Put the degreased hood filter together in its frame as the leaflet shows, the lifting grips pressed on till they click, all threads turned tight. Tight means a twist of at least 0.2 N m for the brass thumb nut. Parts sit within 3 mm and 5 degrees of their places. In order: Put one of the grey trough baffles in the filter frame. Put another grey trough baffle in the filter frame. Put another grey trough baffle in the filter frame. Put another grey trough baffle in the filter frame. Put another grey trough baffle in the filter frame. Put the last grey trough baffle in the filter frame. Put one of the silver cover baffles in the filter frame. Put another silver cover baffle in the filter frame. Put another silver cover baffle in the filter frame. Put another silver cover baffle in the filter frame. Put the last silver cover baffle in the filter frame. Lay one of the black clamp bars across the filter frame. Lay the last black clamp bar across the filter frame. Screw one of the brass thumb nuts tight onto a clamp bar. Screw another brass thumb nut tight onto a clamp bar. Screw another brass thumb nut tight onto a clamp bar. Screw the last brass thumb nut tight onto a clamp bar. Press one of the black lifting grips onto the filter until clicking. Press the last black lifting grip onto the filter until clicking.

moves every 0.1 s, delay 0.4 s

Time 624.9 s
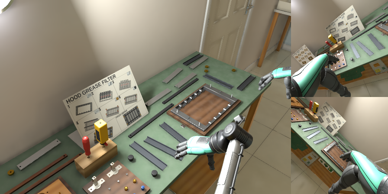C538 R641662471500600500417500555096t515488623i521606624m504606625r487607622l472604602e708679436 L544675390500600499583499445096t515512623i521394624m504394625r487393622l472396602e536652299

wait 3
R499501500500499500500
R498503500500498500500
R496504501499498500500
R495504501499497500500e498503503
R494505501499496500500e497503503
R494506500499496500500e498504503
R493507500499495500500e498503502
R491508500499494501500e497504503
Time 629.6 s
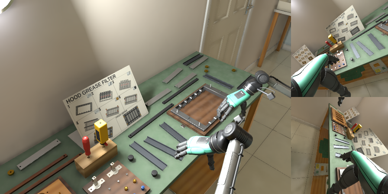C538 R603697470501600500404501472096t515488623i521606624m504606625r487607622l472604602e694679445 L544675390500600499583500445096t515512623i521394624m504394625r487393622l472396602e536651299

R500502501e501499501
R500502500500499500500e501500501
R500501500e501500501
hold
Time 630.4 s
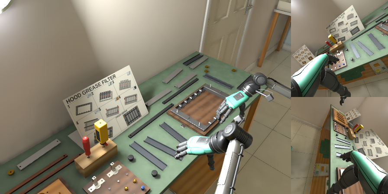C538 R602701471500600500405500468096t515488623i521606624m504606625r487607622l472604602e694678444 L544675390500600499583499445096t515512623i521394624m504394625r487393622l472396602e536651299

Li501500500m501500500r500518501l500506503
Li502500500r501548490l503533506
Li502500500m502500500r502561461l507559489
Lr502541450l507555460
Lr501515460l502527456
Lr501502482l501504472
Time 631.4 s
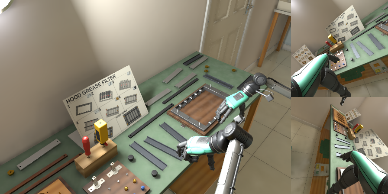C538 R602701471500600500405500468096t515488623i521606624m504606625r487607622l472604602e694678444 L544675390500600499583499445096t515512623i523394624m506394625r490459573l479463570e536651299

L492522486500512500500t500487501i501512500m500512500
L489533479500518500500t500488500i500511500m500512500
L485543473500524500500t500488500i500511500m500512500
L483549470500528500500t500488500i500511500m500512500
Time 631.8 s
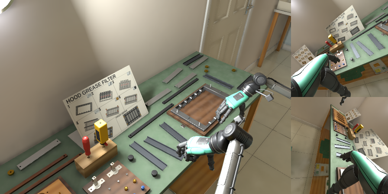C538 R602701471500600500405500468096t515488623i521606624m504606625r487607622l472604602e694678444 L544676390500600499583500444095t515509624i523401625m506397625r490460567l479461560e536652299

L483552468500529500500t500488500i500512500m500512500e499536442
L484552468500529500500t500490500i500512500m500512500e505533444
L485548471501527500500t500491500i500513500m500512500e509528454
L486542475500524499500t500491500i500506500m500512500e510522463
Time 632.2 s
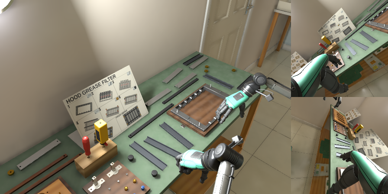C538 R602701471500600499405500468096t515488623i521606624m504606625r487607622l472604602e694678444 L540688383500600499567500426063t515493624i524417626m506414625r490460566l479461560e531662285

L489530481500517500500t500490500i500505500m500505500
L493519488500511500500t500497500i500502500m500502500
L497510494t500491497i499507498m500505498r500500499l500499499
L499503498500502500500t500499500i500501500m500502500
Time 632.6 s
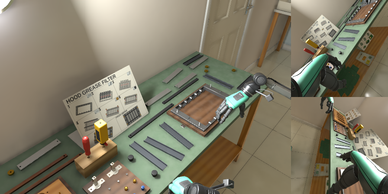C538 R602701471500600500405500468096t515488623i521606624m504606625r487607622l472604602e694678445 L534709370499600500533500406034t515480625i524433626m506429625r490460566l479461560e533676264

L500500500t500494499i500503499m500502499
Lt502483495i499508497m500507497r500499498l500500498
Lt500500501i500498500m500500501r500500501l500500501
Lt500496499i500501500m500502500r500500499l501500500 B501499500
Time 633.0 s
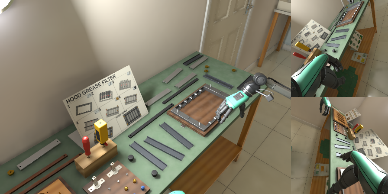C538 R602701471500600500405500468096t515488623i521606624m504606625r487607622l472604602e694678444 L530718365500600500515500401019t515471624i524439625m506436625r490460566l479461560e535680256

Lt499509503i501494502m500496502r500500501l500500501 B503494498
B507486496
B511478495
B516470493
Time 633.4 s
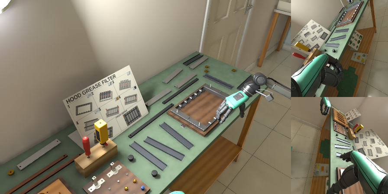C538 R602701471500600500405500468096t515488623i521606624m504606625r487607622l472604602e694678444 L530718365500600500515500401002t516460622i523444623m506442623r490460565l478461558e535680256

B520463491
B523456489
B525451488
B528445486
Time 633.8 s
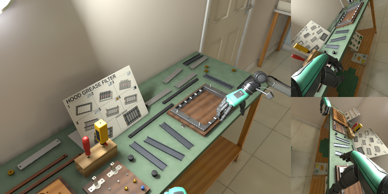C538 R604700476500600500405500469096t515488623i521606624m504606625r487607622l472604602e696678450 L531718371500600501514501401015t515468624i524438625m506438625r490460566l478461559e535680263

B531441485
B533437484
B534434484
B534432483
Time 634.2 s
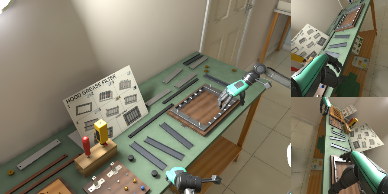C538 R610700496500600500404500472096t515488623i521606624m504606625r487607622l472604602e701678467 L535718393500600500511500401015t515468625i524438625m506438625r490460566l478461559e536680285

B534432483
B534433483
B534435484
B532438484
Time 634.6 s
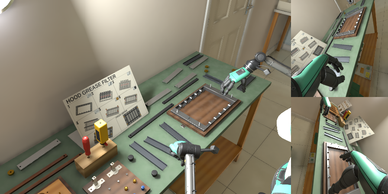C538 R621701526500600500403500476096t515488623i521606624m504606625r487607622l472604602e711678493 L541718427500600500507500400015t515468625i524438625m506438625r490460566l478461559e537680318

B530442485
B528446487
B525451488
B522457489
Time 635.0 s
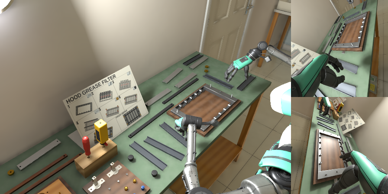C538 R635701558500600499402500481096t515488623i521606624m504606625r487607622l472604602e722678520 L550718462500600500502500400015t515468625i524438625m506438625r490460566l478461559e540680354

B519464491
B515472493
B511479495
B507487497
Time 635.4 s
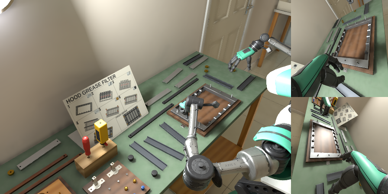C538 R646701583500600499401500485096t515488623i521606624m504606625r487607622l472604602e732678541 L558718491500600500498500400015t515468625i524438625m506438625r490460566l478461559e544680383

R500498497501500500500
hold
hold
hold
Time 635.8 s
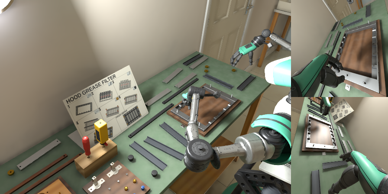C538 R654701597500600499401500487096t515488623i521606624m504606625r487607622l472604602e739678553 L563718506500600500496500400015t515468625i524438625m506438625r490460566l478461559e547680399

hold
L498500498500503500500
L494501493500507500500
L487502485500515500500
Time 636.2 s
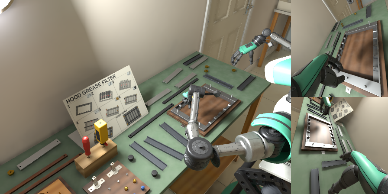C538 R654700598500600500401500487096t515488623i521606624m504606625r487607622l472604602e739678554 L563718507500600500496500400015t515468625i524438625m506438625r490460566l478461559e547680400

L483503479500522500500
L478505474500528500500
L475505471499531500500
L474506469499533500500
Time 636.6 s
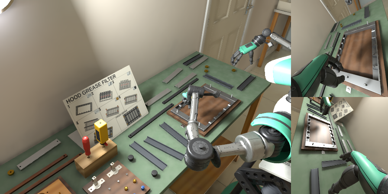C538 R654701598500600500401500487096t515488623i521606624m504606625r487607622l472604602e739678554 L562718507500600500492500400015t515468625i524438625m506438625r490460566l478461559e548680399

L475508470499533500500
L478516474500528500500
L483524480499522500500
L490525488499513500500
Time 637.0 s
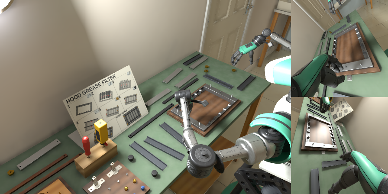C538 R654701598500600500401500487096t515488623i521606624m504606625r487607622l472604602e739678554 L554720497500600500457500410016t515468625i524438625m506438625r490460566l478461559e549682393

L497519495
L500510499
hold
hold
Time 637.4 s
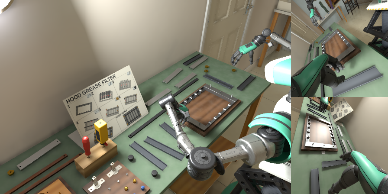C538 R654701598500600500401500487096t515488623i521606624m504606625r487607622l472604602e739678554 L545726486500600501426501433016t515468625i524438625m506438625r490460566l478461559e550685393

hold
L500501500
L501503500499501500500e499496502
L501505500e499496502
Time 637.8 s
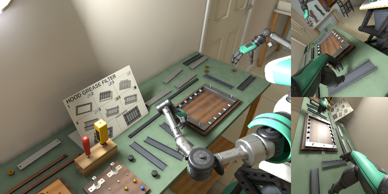C538 R654701598500600500401500487096t515488623i521606624m504606625r487607622l472604602e739678554 L544731485500600500423500436016t515468625i524438625m506438625r490460566l478461559e550686393

L500505500
L500506500
L500506500
L500506500
L500505500
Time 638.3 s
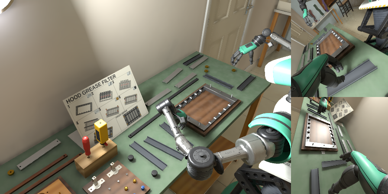C538 R654701598500600500401500487096t515488623i521606624m504606625r487607622l472604602e739678554 L544732485500600499422500437016t515468625i524438625m506438625r490460566l478461559e549685394

L500505500
L500505500
L500506500
L500505499
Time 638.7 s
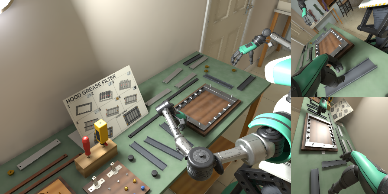C538 R654701598500600500401500487096t515488623i521606624m504606625r487607622l472604602e739678554 L544735485500600499422500437016t515468625i524438625m506438625r490460566l478461559e549686394

L501505499
L501505499
L500506500
L500506500
